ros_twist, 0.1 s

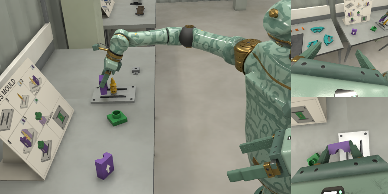R 580 -586 969, 47 -7 -88, -16 -99 -1, 56. L 402 267 1192, 71 -50 -50, -65 -73 -20, 110. Base. Camera 704 713 1664, -20 -83 -52, -96 26 -5

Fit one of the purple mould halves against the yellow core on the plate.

right_twist: {linear: {x: 0.011, y: -0.164, z: -0.057}, angular: {x: 0.00, y: -0.04, z: -0.36}}
right_gripper: {position: 0.045}
left_twist: {linear: {x: 0.000, y: 0.000, z: 0.000}, angular: {x: 0.00, y: 0.00, z: 0.00}}
left_gripper: {position: 0.110}
cmd_vel: {linear: {x: 0.000, y: 0.000}, angular: {z: 0.00}}
